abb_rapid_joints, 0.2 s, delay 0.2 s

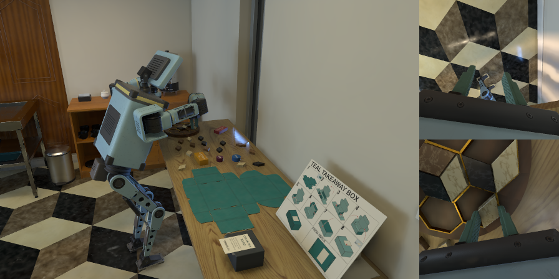R joints 122 -5 -101 70 -80 81 146, 501 92 40, -1 0 -100, 95 30 0, 35. L joints 102 92 -71 98 91 -95 -127, 387 584 86, 0 0 -100, 73 -68 0, 52. Torso joints 411. Base. Camera -517 -1827 880, 47 79 -40, 86 -51 0
T_ROB_R: MoveAbsJ [121.9,-5.2,-101.0,70.1,-80.2,81.2,146.5], vmax, fine, tool0;
T_ROB_R: g_MoveTo 34.6;
T_ROB_L: MoveAbsJ [101.6,92.2,-70.7,97.9,91.3,-94.7,-127.3], vmax, fine, tool0;
T_ROB_L: g_MoveTo 51.6;
Set_torso [411.0];
Set_base [0.0,0.0,0.0];

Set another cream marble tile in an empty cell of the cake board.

T_ROB_R: g_MoveTo 49.6;
